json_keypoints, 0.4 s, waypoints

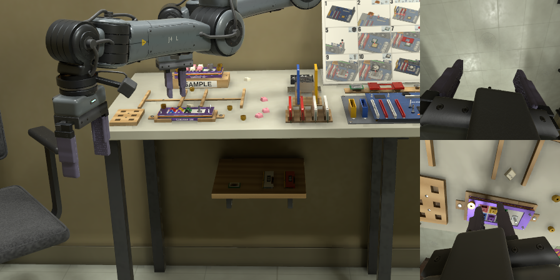R 329 -101 65, 1 0 -100, -79 -62 0, 26. L 166 627 169, 0 0 -100, 0 -100 0, 94. Base. Camera -470 1595 616, 36 -87 -35, -93 -37 -5
{"right": {"points": [328.5, -101.0, 185.5, 347.2, -87.2, 65.5, 311.2, -115.5, 65.4]}, "left": {"points": [166.3, 627.0, 288.9, 166.3, 569.9, 168.9, 166.2, 683.9, 168.9]}, "base": [0.0, 0.0, 0.000]}

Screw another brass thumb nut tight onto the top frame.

{"right": {"points": [298.8, -118.2, 186.0, 300.3, -95.8, 65.9, 298.5, -141.6, 66.1]}, "left": {"points": [166.3, 626.9, 289.6, 166.2, 569.9, 169.6, 166.2, 683.9, 169.6]}, "base": [0.4, 0.2, 0.000]}
